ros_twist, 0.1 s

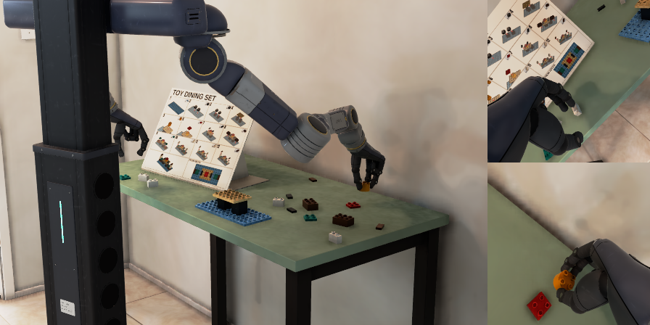R 632 -368 822, 1 0 -100, 96 -27 1, 23, tips 15 28 124, 24 67 125, 5 66 125, -10 41 57, -22 41 52. L 381 289 886, 0 0 -100, -82 57 0, 41, tips 15 -18 124, 24 -75 126, 7 -75 126, -10 -40 66, -21 -39 60. Base. Camera -1294 -1235 1413, 81 54 -24, 55 -83 -1

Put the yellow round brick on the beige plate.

right_twist: {linear: {x: -0.147, y: 0.158, z: 0.048}, angular: {x: 0.00, y: 0.00, z: 0.00}}
right_gripper: {position: 0.008}
right_thumb: {thumb_x: 0.000, thumb_y: 0.000, thumb_z: 0.000}
right_index: {index_x: 0.000, index_y: 0.000, index_z: 0.000}
right_middle: {middle_x: 0.000, middle_y: 0.000, middle_z: 0.000}
right_ring: {ring_x: 0.000, ring_y: 0.000, ring_z: 0.000}
right_little: {little_x: 0.000, little_y: 0.000, little_z: 0.000}
left_twist: {linear: {x: 0.000, y: 0.000, z: 0.000}, angular: {x: 0.00, y: 0.00, z: 0.00}}
left_gripper: {position: 0.042}
left_thumb: {thumb_x: 0.000, thumb_y: 0.000, thumb_z: 0.000}
left_index: {index_x: 0.000, index_y: 0.000, index_z: 0.000}
left_middle: {middle_x: 0.000, middle_y: 0.000, middle_z: 0.000}
left_ring: {ring_x: 0.000, ring_y: 0.000, ring_z: 0.000}
left_little: {little_x: 0.000, little_y: 0.000, little_z: 0.000}
cmd_vel: {linear: {x: 0.000, y: 0.000}, angular: {z: 0.00}}
